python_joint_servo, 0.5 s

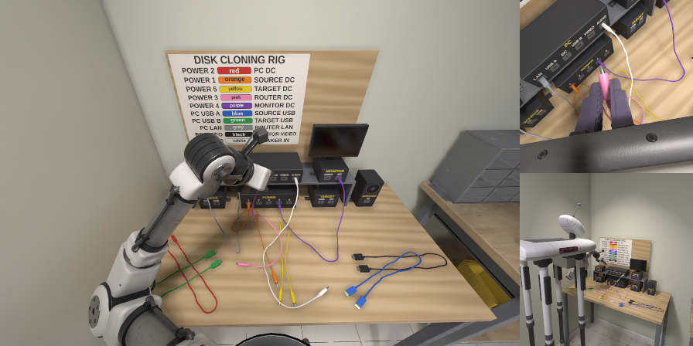R joints -74 65 44 137 -81 -98 -23, 650 70 342, 66 -29 -69, -40 -92 1, 10. Torso joints 668. Base. Camera 255 14 672, 78 13 -61, 16 -99 0
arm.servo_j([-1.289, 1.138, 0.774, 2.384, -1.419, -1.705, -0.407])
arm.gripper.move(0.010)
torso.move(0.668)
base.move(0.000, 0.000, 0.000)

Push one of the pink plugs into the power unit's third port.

arm.servo_j([-1.237, 1.219, 1.184, 2.328, -1.099, -1.728, -0.837])
arm.gripper.move(0.000)
